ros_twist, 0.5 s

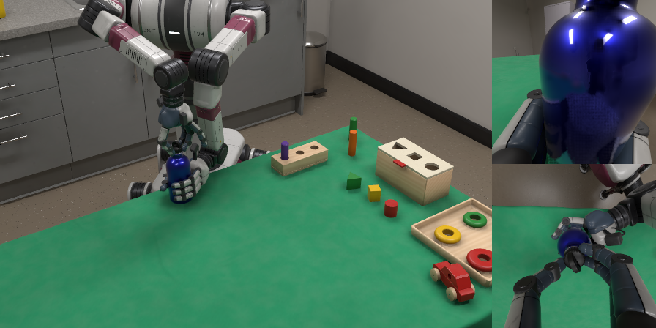R 561 113 178, -1 0 -100, -77 63 1, 23, tips 0 -20 144, 23 17 146, 0 21 147, -23 78 145. L 597 108 55, 97 -24 -4, -24 -97 -1, 24, tips 0 38 143, 23 -3 145, 0 -4 145, -23 -5 145. Camera 2053 674 1100, -83 -20 -53, -22 97 -2

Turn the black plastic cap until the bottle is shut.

right_twist: {linear: {x: 0.002, y: -0.006, z: -0.001}, angular: {x: 0.00, y: 0.01, z: -0.90}}
right_gripper: {position: 0.008}
right_thumb: {thumb_x: 0.000, thumb_y: 0.000, thumb_z: 0.000}
right_index: {index_x: 0.000, index_y: 0.000, index_z: 0.000}
right_middle: {middle_x: 0.000, middle_y: 0.000, middle_z: 0.000}
right_ring: {ring_x: 0.000, ring_y: 0.000, ring_z: 0.000}
left_twist: {linear: {x: 0.000, y: 0.000, z: 0.000}, angular: {x: 0.00, y: 0.00, z: 0.00}}
left_gripper: {position: 0.010}
left_thumb: {thumb_x: 0.000, thumb_y: 0.000, thumb_z: 0.000}
left_index: {index_x: 0.000, index_y: 0.000, index_z: 0.000}
left_middle: {middle_x: 0.000, middle_y: 0.000, middle_z: 0.000}
left_ring: {ring_x: 0.000, ring_y: 0.000, ring_z: 0.000}
